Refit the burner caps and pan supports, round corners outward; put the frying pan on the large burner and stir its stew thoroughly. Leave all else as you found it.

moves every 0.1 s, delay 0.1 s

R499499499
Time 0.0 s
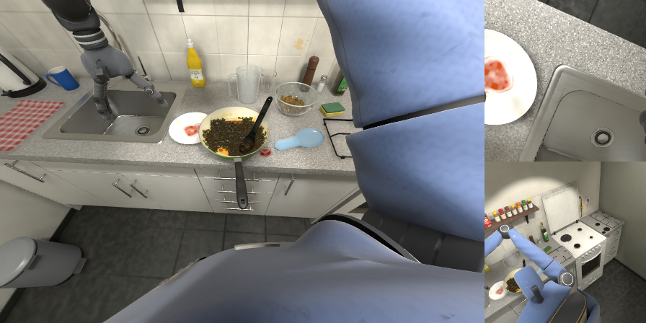C555 R412582365500600500403500474152t500408677i515590678m485590678e519471362

B500498499
B500494496
B501488492
B501481488
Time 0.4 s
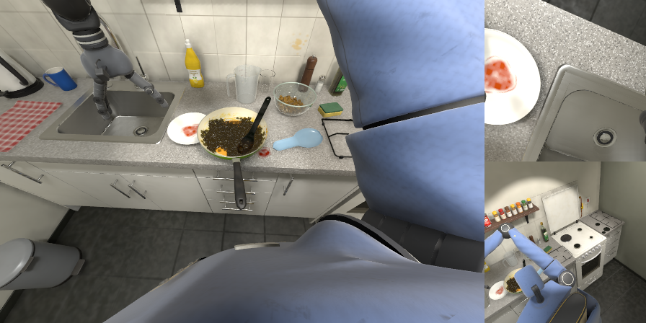C555 R412582365500600500403500474152t500408677i515590678m485590678e519471362

B501475485
B502469481
B502464477
B502459474
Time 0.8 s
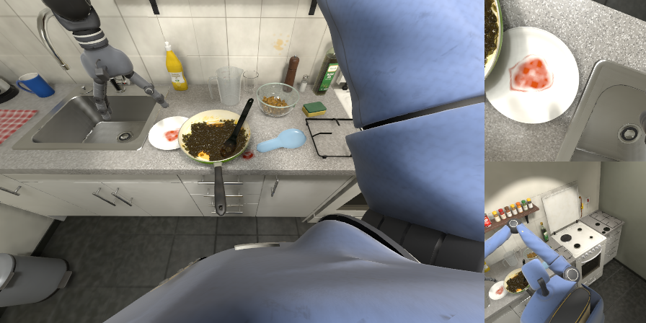C555 R412582365500600500403500474152t500408677i515590678m485590678e517471361

B502454471
B502450468
B502445465
B502442463
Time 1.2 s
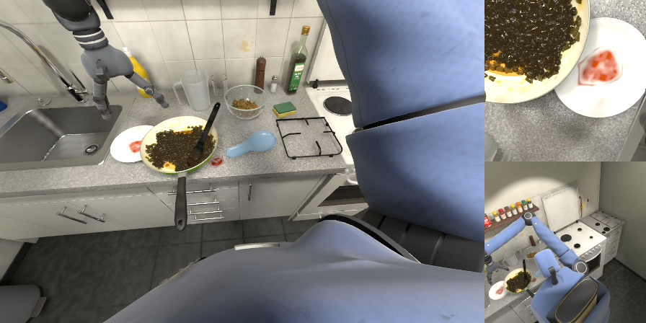C555 R412582365500600500403500474152t500408677i515590678m485590678e515471361

B502440462
R500499498 B502438461
B503435459
B503435459
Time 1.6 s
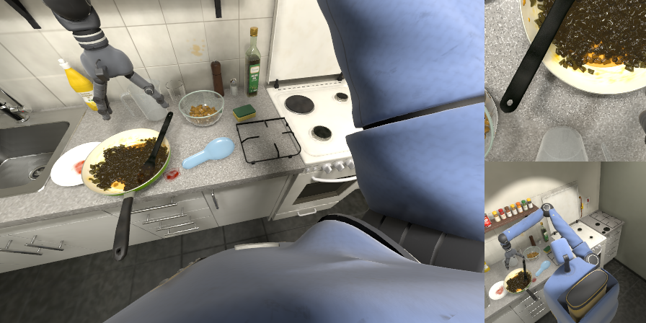C555 R412582365500600500403500474152t500408677i515590678m485590678e514471361

B502434458
B502434459
B502435459
B502436460
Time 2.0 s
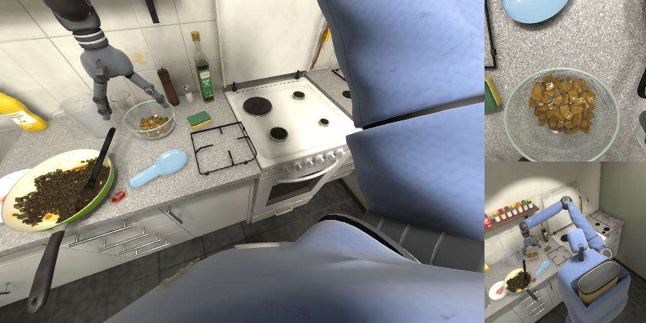C555 R412582365500600500403500474152t500408677i515590678m485590678e514471361

B502438461
B502441463
B502445465
B502448467
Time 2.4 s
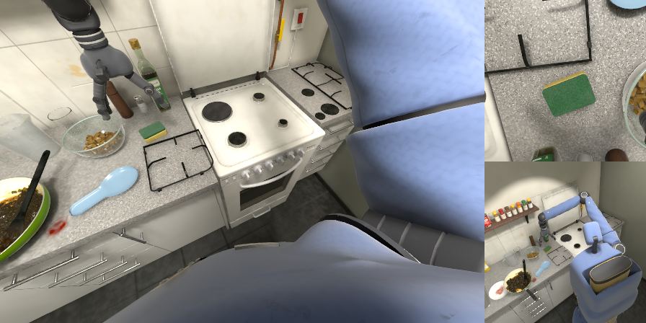C555 R412582365500600500403500474152t500408677i515590678m485590678e514471361

B502452470
B502457473
B502462476
B501467479
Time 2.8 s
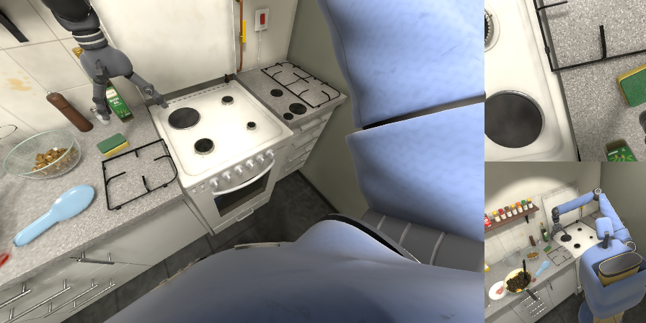C555 R412582365500600500403500474152t500408677i515590678m485590678e515471361

B501473483
B501479487
B501485491
B501491494
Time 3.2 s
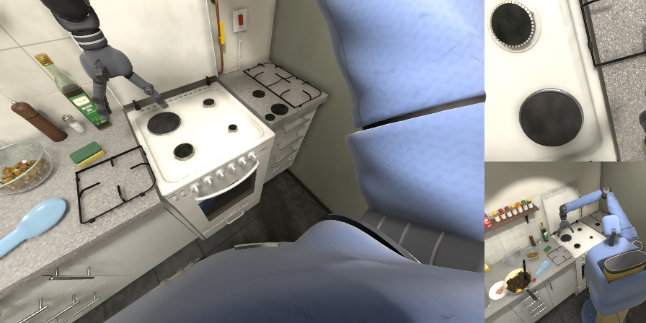C555 R411582365500600500403500474152t500408677i515590678m485590678e517471361

hold
hold
R507501504t500501500i500499500m500499500
R517502512t500510500i500490500m500490500
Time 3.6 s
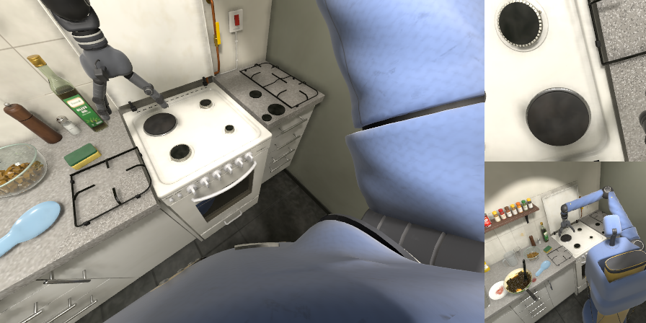C555 R412583365500600500404500474152t500408677i515590678m485590678e519471362

R528504521t500512500i500488500m500488500
R535506527t500511499i500489499m500489499e532505511
R539508530t500508499i500490499m500490499e535504510
R539507530t500507500i500489500m500489500e535505510
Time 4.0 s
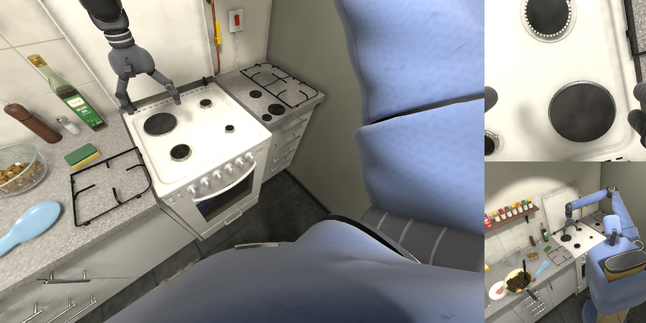C555 R425585376500600500404499474133t500421677i515577678m485577678e530473366

R539507530t500506500i500488500m500488500e534506509
R539508530500501500500t500506500i500488500m500488500e533507508
R539507531500504500500t500507500i500488500m500488500e533508507
R540507531501507499500t500508500i500489500m500489500e532509507
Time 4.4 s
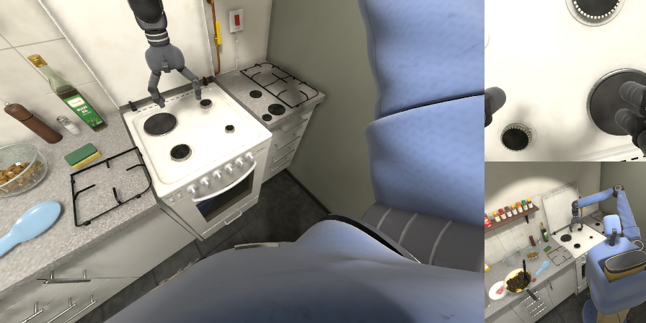C555 R444589390499600499403499475110t500429677i515562678m485562678e547475369

R540507531501510499500t500508500i500495500m500495500e531510506
R540507531500512499500t500509500i500496500m500496500e531510505
R540506531500512500500t500509500e530510505
R539506530501512500500t500499500i500497500m500497500e529510504
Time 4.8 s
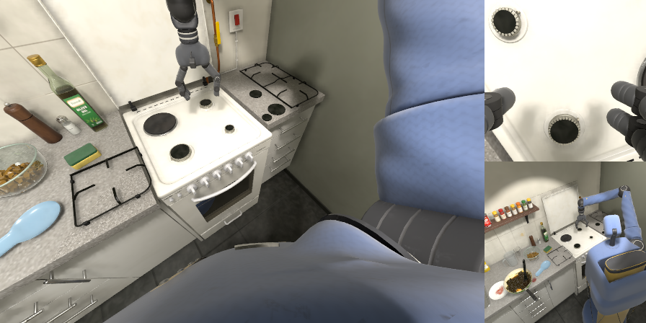C555 R462593404499600499400499491093t500440677i515555678m485555678e562478371

R539507530501512499500t500507500i500490500m500490500e526511503
R540507531501512499500t500503500i500499500m500499500e525512503
R539506531501512499500t500505500e524511502
R540507530500512499500t500501500e523511502
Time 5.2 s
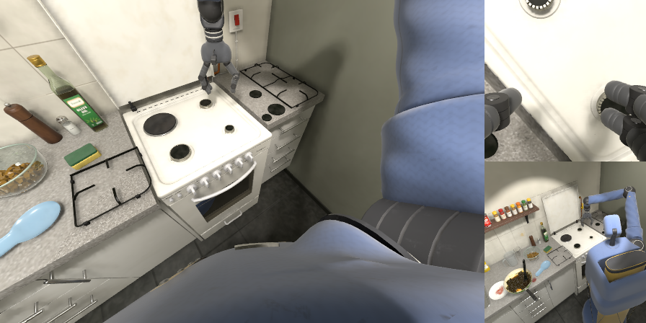C555 R480597418499600500400499510082t500445677i515549678m485549678e575483372

R540507530500512500500e522512502
R539506531501512500500e521512501
R540506531501512499500i500501500m500501500e518512501
R539506531501511499500e516512502
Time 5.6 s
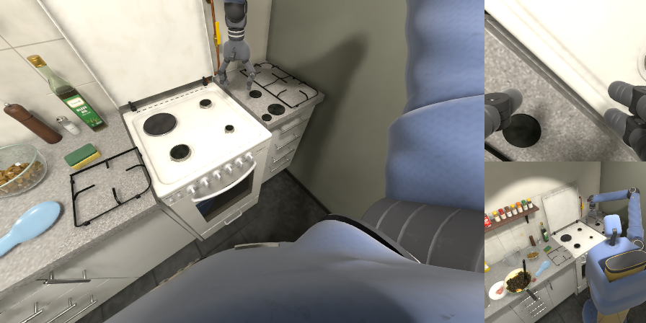C555 R498600432499600499404499528084t500445677i515552678m485552678e585487372

R539506530501511499500e515513502
R539507530501512499500e513513502
R536511527501511499500e511514503
R529515522501509500500e507515505
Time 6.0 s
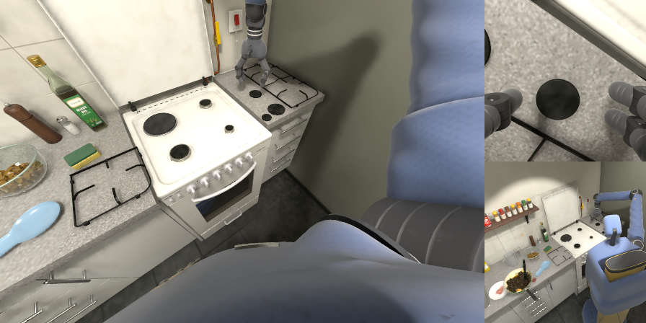C555 R517604446500600499411500545085t500445677i515553678m485553678e593492372

R516517513501505500500
R505516504501502499500
R500508499
R499501498
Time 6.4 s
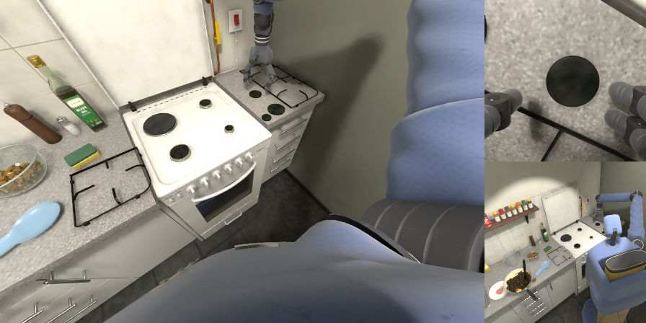C555 R523612451500600500414500551085t500445677i515553678m485553678e595497374

hold
hold
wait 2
R499497498
hold
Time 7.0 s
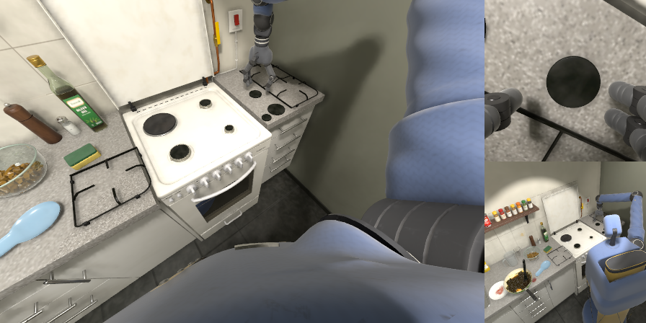C555 R523612451500600500414500551085t500445677i515553678m485553678e595497374

hold
hold
R495505500
R491511501
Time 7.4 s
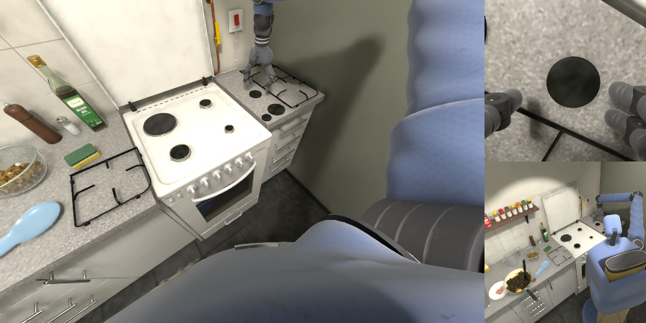C555 R523612451500600500414500551085t500445677i515553678m485553678e595497374

R492513500
R496512499
R499506498
R500501498500500501500
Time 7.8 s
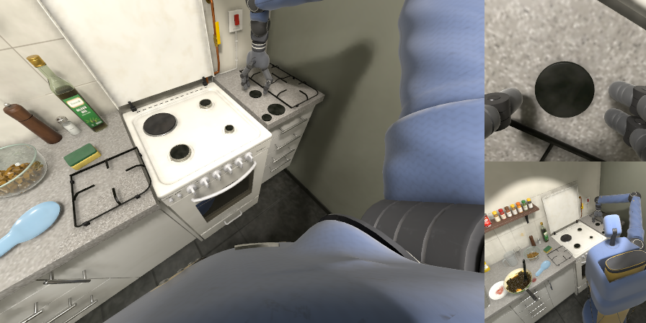C555 R520618452500600500414500551085t500445677i515553678m485553678e593501376

hold
hold
hold
R499500499
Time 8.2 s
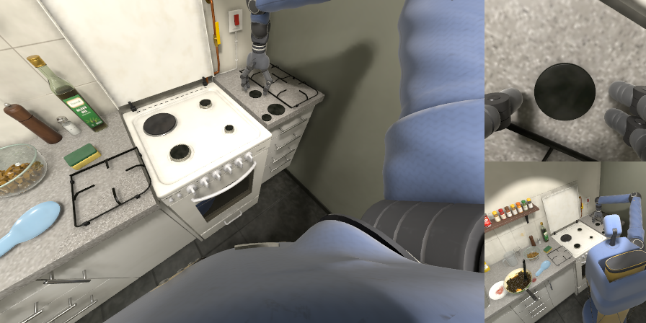C555 R520618452500600500414500551085t500445677i515553678m485553678e594501376

R499502499
R499503499
R499503499501500499500
R500503499
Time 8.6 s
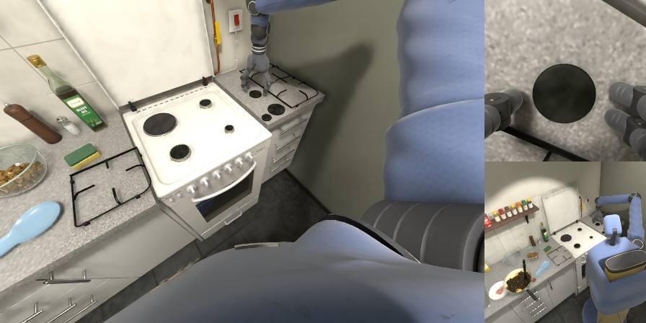C555 R520620452500600500414500551085t500445677i515553678m485553678e594502376

R500503499500500500500
R499503499
R500498499
hold
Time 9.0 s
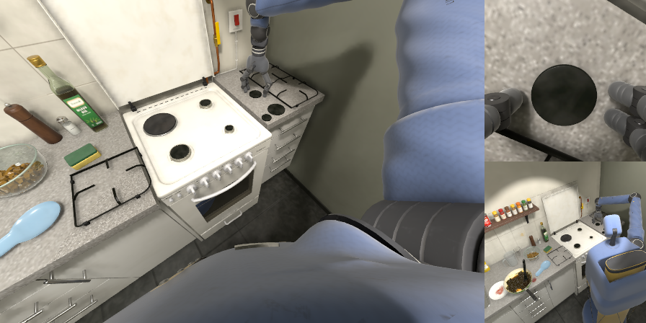C555 R520621452500600500414499551084t500445677i515552678m485552678e594503377

hold
hold
hold
hold
R500497499
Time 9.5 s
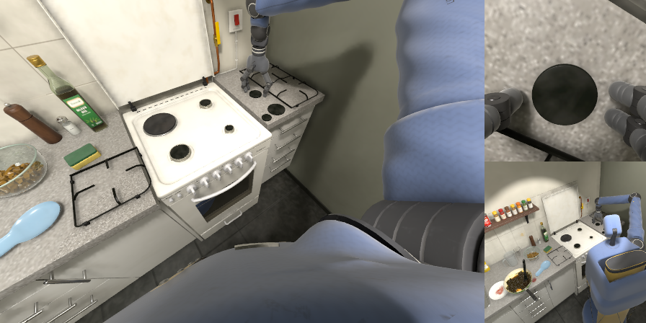C555 R520621452500600500414500551085t500445677i515553678m485553678e594503376

hold
hold
R499498498
hold
hold
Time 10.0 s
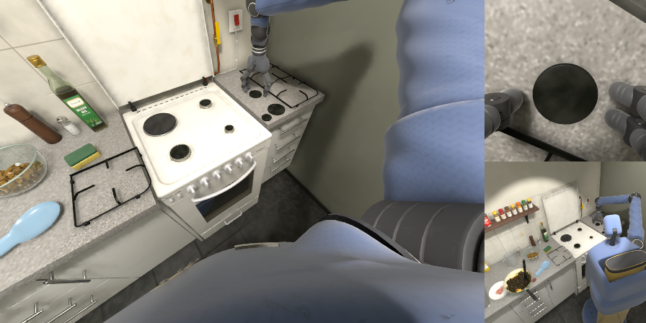C555 R520621452500600500414500551085t500445677i515553678m485553678e594503376

Rt500513500i500490500m500490500
Rt500517501i500488501m500488501
Rt500520500i500483499m500483499
Rt500519499i500484498m500484498
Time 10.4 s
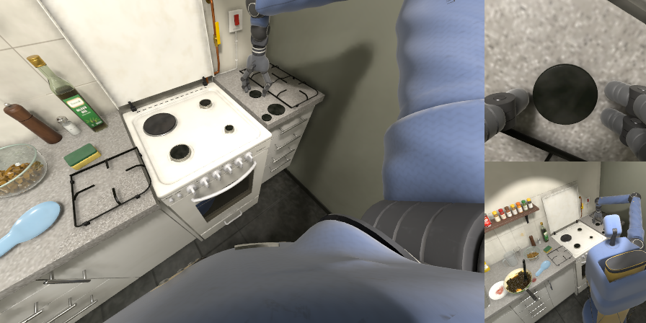C555 R520621452500600500414500551068t500455677i515546678m485546678e594503376

Rt500520497i500484498m500484498
Rt500520496i500484496m500485497
Rt500519496i500483495m500484496
Ri500483496m500483496
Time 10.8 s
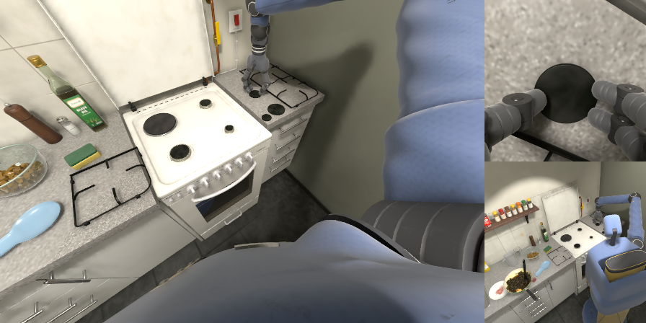C555 R520620452500600500414500551043t500469677i515536678m485535678e593503377

Rt500519496
R500501499
hold
hold
R500492498
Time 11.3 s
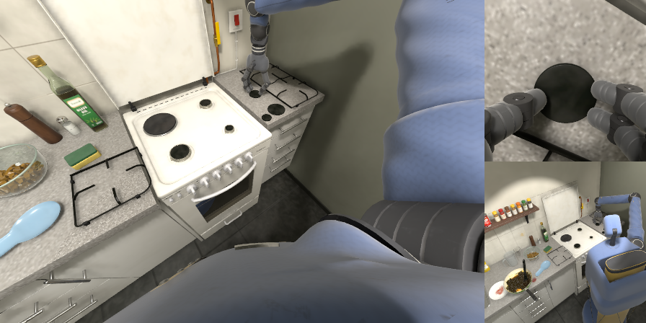C555 R520620452501600500414501551043t500469679i515535678m485534678e593502377

R499482498
R490472496
R479469492
R465478489e476490503
